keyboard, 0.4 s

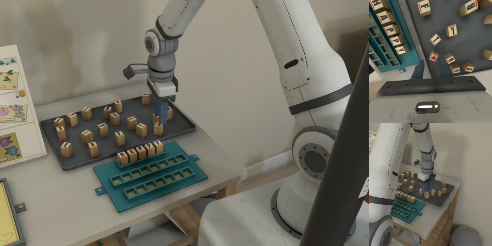R -41 593 898, 0 100 -1, -36 1 93, 33. Base. Camera 670, 3 57 82, 100 -5 0

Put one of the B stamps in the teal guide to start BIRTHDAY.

> d2 f8 w100 e10
